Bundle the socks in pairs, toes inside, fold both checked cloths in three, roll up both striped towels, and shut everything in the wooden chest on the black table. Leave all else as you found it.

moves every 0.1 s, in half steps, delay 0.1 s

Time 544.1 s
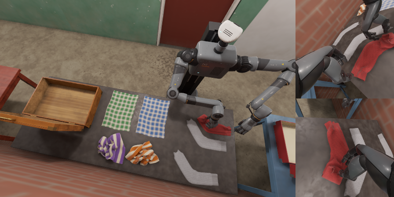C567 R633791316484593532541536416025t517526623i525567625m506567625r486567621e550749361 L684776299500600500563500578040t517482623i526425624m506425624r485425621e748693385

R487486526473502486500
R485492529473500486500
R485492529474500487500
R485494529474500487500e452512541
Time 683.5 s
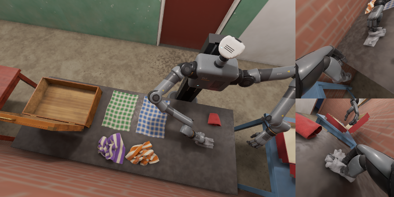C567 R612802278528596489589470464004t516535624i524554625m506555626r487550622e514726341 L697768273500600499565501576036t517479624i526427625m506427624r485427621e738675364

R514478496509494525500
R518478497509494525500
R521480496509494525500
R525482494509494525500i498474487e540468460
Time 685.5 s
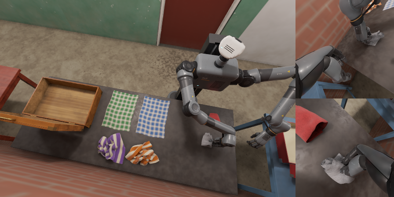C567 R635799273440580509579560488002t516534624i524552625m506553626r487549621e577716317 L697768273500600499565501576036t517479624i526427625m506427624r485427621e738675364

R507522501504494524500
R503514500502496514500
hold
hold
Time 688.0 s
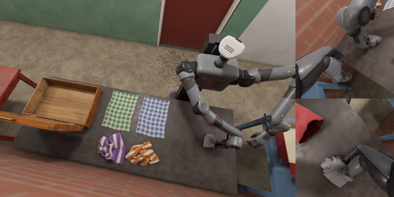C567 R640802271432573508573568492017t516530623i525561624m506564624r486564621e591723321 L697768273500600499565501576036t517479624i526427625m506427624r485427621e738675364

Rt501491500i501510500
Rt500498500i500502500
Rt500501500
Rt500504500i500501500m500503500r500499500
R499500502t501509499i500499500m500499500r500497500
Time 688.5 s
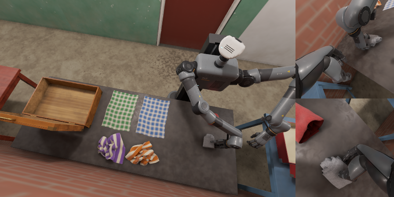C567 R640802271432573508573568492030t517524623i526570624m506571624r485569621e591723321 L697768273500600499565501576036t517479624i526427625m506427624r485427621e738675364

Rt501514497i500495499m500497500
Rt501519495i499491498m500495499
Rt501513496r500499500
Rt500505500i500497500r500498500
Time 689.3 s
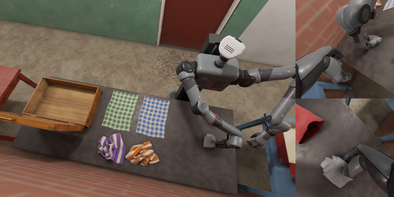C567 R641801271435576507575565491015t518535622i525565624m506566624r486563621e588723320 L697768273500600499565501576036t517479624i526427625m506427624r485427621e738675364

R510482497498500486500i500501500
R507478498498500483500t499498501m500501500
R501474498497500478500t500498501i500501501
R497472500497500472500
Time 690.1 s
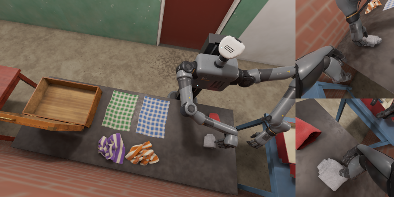C567 R643791270464593504592537489027t517526624i526569625m506569625r485569621e565719316 L697768273500600499565501576036t517479624i526427625m506427624r485427621e738675364

R476470504496504469500
R468470505496506469500
R465470505496506469500
R469470506495506471500
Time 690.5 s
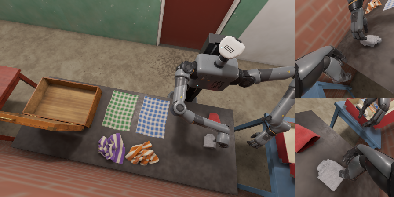C567 R638785271486599502598514485028t517525623i526569625m506569625r485569621e547721319 L697768273500600499565501576036t517479624i526427625m506427624r485427621e738675364

R472472506497506472500
R481482505498504480500
R492494501
hold
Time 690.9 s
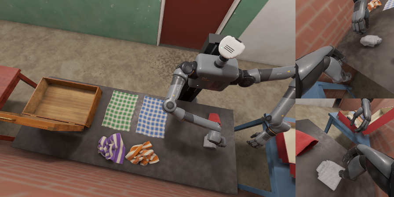C567 R634781272500600499598500482028t517525623i526569625m506569625r485569621e537723323 L696768273500600499565501576036t517479624i526427625m506427624r485427621e738675364

hold
hold
R499500502
B497500500
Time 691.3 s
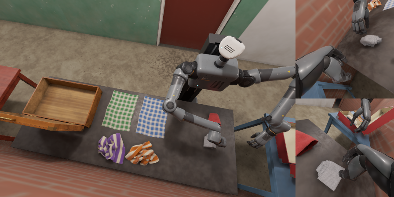C567 R635781272500600500598500482028t517525623i526569625m506569625r485569621e537723323 L697768273500600499565501576036t517479624i526427625m506427624r485427621e738675364

B485500500
B469500500
B456500500
B451500500
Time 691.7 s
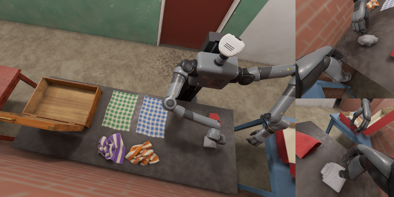C567 R636782282500600500598500482028t517525623i526569625m506569625r485569621e539723334 L699768284500600500565500576036t517479624i526427625m506427624r485427621e740675375

B452500500
B460500500
B475500500
hold
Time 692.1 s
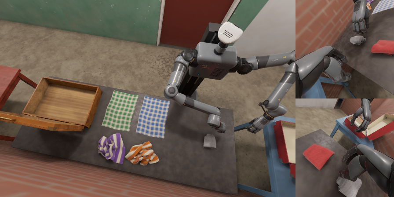C567 R639781301500600499598500482028t517525623i526569625m506569625r485569621e542723351 L702767302500600499565501576036t517479624i526427625m506427624r485427621e742675392

hold
hold
hold
hold
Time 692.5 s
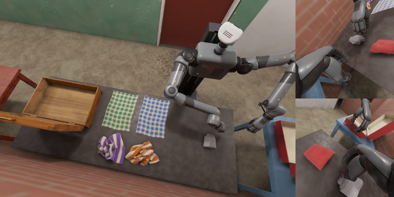C567 R639782299500600500598500482028t517525623i526569625m506569625r485569621e542723351 L701768301500600500565500576036t517479624i526427625m506427624r485427621e742675392

hold
hold
hold
R497504488t500496500i500504500m500504500r500504500 L480510509500512500500t500505500i500496500m500495500r500496500
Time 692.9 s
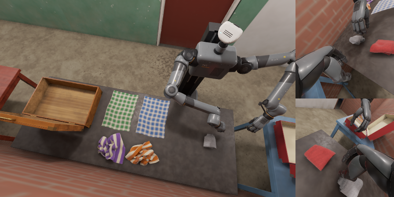C567 R639781300500600500598500482028t517525623i526569625m506569625r485569621e542723351 L701768301500600500565501576036t517479624i526427625m506427624r485427621e742675392

R497506478t500490500i501510500m500510500r499510500 L460518522500524500500t500510500i501490500m500490500r499490500
R497508472500502500500t500485500i501515500m500515500r499514500 L450522524500530500500t500515500i501485500m500485500r499485500
R498510470t500482500i502517500m500517500r499516501 L451522523500530500500t500518500i502483500m500483500r498483500
R498510470t500482500i502517500m500517500r498517500 L450522524500530500500t500519500i502483500m500482500r499484500
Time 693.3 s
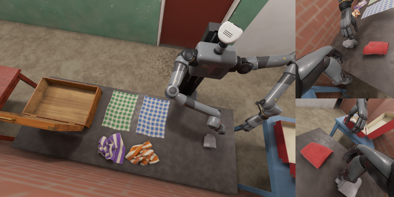C567 R639783294500600500598500481056t517511624i527583625m506584625r484583621e545724350 L692772306500600499579500561064t517493624i527412625m506412624r484412621e744680389

R497508472t500482500i502517499m500518499r498518500 L450522524500530500500t500518499i502484499m500482500r499486500
R497506472500502500500t500482498i502517498m500518499r499515500 L451522523500530500500t500513498i501488498m500486500r499487500
R497508472r499509500 L450522524502530501500i501493498r499491500
R497510472m500507500r499507500 L452522525502530501500t500503499
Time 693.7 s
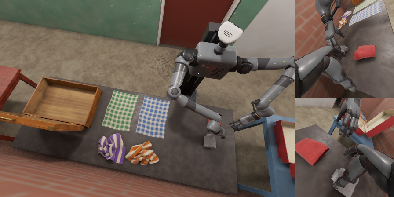C567 R638785288500600500598500480096t517490622i529604624m506605624r482602621e548725349 L681777311500600500591500542096t517511622i529395624m506394625r482395621e747687385

R497510472 L453522524500530500500
R498508473500502500500 L451522523500530500500
R497508472 L450522524500530500500
R497508472 L450522524500530500500
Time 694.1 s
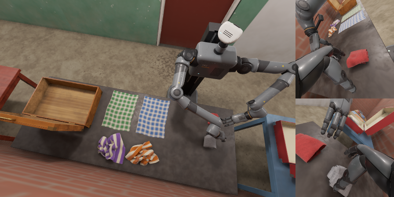C567 R637787282500600500598500479096t517487622i529606623m506607625r482607621e553726348 L671782316500600500598500520096t517513622i529394623m506393625r482393621e748697380

R497508472498502499500 L451520523500530500500
R497510472 L450522524500530500500
R497510472 L453522524500528500500
R497508472500502500500 L453522524500530500500
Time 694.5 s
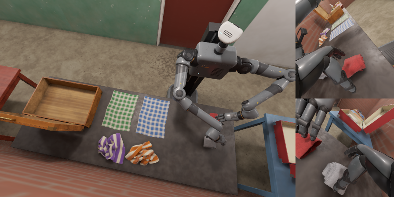C567 R637789276500600500598500479096t517487622i529606623m506607625r482607621e558727347 L660787321500600500600500498096t517513622i529394623m506393625r482393621e747709373

R497508475 L454520522500528500500
R498506483 L470514515502518501500
R499502494
L500498503500500500500
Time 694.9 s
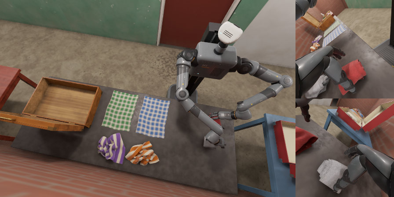C567 R636790272500600500598500478096t517487622i529606623m506607625r482607621e562728346 L654789324500600500599500484096t517513622i529394623m506393625r482393621e745716369

hold
L500500500
hold
hold
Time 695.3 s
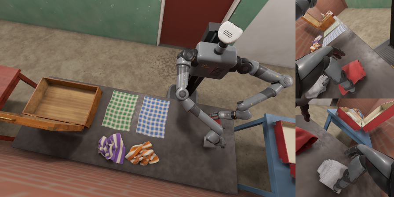C567 R636790272500600500598500478096t517487622i529606623m506607625r482607621e562728346 L654789324500600500599500485096t517513622i529394623m506393625r482393621e745716369

hold
hold
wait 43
R500516500 L500514500
R497534500 L500530500
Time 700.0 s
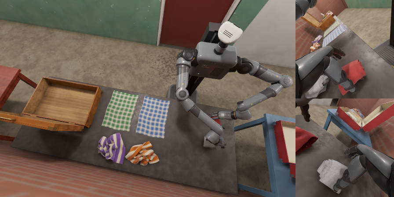C567 R636791272500600500598500478096t517487622i529606623m506607625r482607621e563728347 L654790324500600500599500485096t517513622i529394623m506393625r482393621e745717369

R497542500e510512503 L500538500
R496540499 L500538500
R496540502 L500538503
R496540502 L500538503
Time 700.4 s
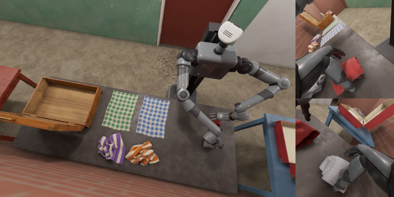C567 R636800272500600500598500478096t517487622i529606623m506607625r482607621e565732347 L654799324500600500599500485096t517513622i529394623m506393625r482393621e744721368

R496540499 L500536500
R497536500 L500534500
R499524502 L500522500
hold
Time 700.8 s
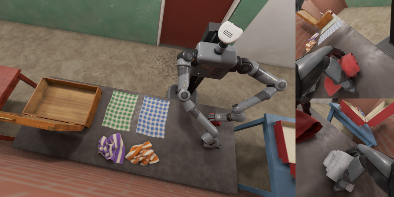C567 R635808272500600500598500478096t517487622i529606623m506607625r482607621e568735348 L654806324500600500599500485096t517513622i529394623m506393625r482393621e743726368

hold
hold
hold
hold
hold
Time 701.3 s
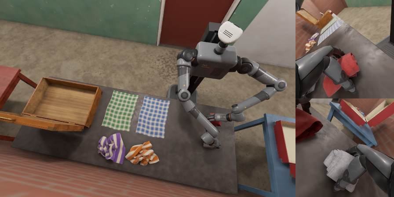C567 R635808272500600500598500478096t517487622i529606623m506607625r482607621e568735348 L654805324500600500599500485096t517513622i529394623m506393625r482393621e743725368

Rt500505501i500497501m500499500r500499500 Lt500494501i500503501m500501500r500501500
Rt500513502i499489502m500493500r501494500 Lt500488502i499512502m500507500r501506500
Rt500518502i498484502m500488500r501488500 Lt500483501i498517501m500512500r501511500
Rt500515501i499486501m500488500r501489500 Lt500486501m500512500r501511500
Rt500513500i499490500m500488500r501489500 Lt500489500i499511500m500512500r501511500
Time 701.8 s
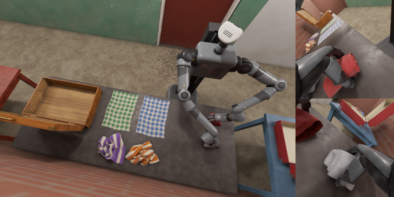C567 R635808272500600500598500478074t517503624i528591625m506597625r483596621e568735348 L654805324500600500599500485073t517497624i528410625m506404625r483403621e743725368

Rt500512500i499491499m500488500r501489500 Lt500488500i499511500m500512500r501511500
Rt500514500i499491500m500488500r501489500 Lt500486500i499513500m500512500r501511500
Rt500507500i499489500m500488500r501489500 Lt500488500i499512500m500512500r501511500
Ri499490500m500488500r501488500 Lt500497500i500505500m500512500r501511500
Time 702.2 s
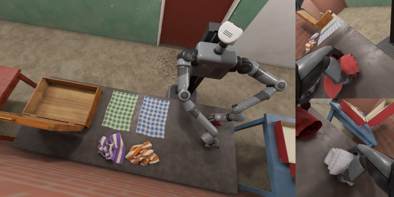C567 R635808272500600500598500478048t517517624i527580625m506583625r484583621e568735348 L654805324500600500599500485046t517483624i526423625m506418625r484416621e743725368

Rt500502500i500495500m500495500r501490500 Lt500499500i500504500m500505500r501510500
Ri500496500m500495500r500495500 Lt500498500m500505500r500505500
Rt500503500m500497500r500497500 Lm500503500r500504500
Rt500501500m500499500r500498500 Lt501491498i500506499m500504499r501506499
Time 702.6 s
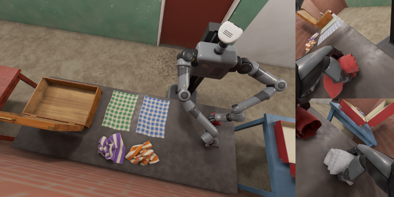C567 R635807272500600500598500478041t517517624i526574625m506575625r485575621e568735348 L654805324500600500599500485039t517481624i526426625m506425625r485425621e743725368

Rt501517497i499489498m500495499r501493500 Lt502476494i499515497m500508498r501508499
Rt502530492i499482495m500491497 Lt502471492i499518496m500510498
Rt502526493i499484496r501494499 Lt501483496i499511498m500507499r500505500
Rt501512497i499492498m500494499r501494499 Lt501495499i500506499m500504500r500505500
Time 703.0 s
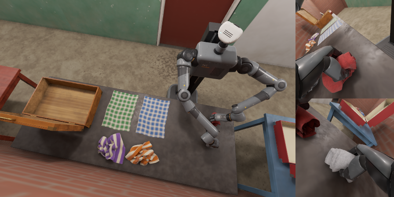C567 R635807273500600500598500478014t517535620i525564623m506568623r486568621e568735348 L654805324500600500599500485015t517466621i525435623m506433623r486433621e743725368

Rt501501500i500496500m500497501r500494500 Lt501499500i500504499r500505500
Rt500498501i500497500m500499501 Lt500501501i500504500r500505500
Rt500497501m500499501r500496500 Lt500501501i500502500m500502500
Rt500498501i500498500 Lt500501500r500503500
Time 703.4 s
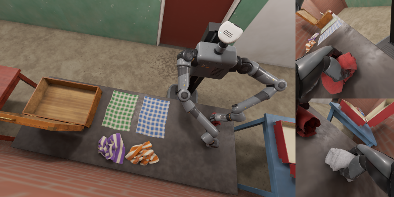C567 R635807273500600500598500478018t517531622i525563624m506566624r486563621e568735348 L654805324500600500599500485020t517471623i525435624m506434624r486438621e743725368

Rt500498501 Li500502500
Rr500498500 Lt499500500r500502500
Rt500499500i500499500 Li500501500
Lt500500501m500500501
hold
Lr500501500
Li500502500m500501500r500502500
hold
Rt500500501
Lm500502500
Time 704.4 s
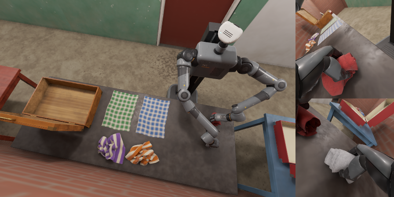C567 R635807273500600500598500478023t516526624i525563624m506566624r486560621e568735348 L654805324500600500599500485022t517474624i525436625m506435625r486441621e743725368

Lt500498500
Rr500499500 Lr500501500
R498492499t500502499m500499500 L501492498i500502500
R498476499r500498500 L500476497t500497500r500502500
R500464500 L498464496t500497499
R500460503 L498460496t500496499i500503499m500502499
